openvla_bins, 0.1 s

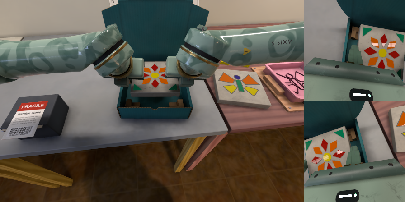R 94 -80 463, 1 4 100, 100 7 -2, 0. L -73 -81 463, 3 4 100, 100 5 -3, 0. Base. Head 0 52. Camera 409, 0 -61 -79

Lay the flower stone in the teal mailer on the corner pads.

126 128 129 128 128 128 1 129 128 129 128 128 128 1 128 128 128 128 128
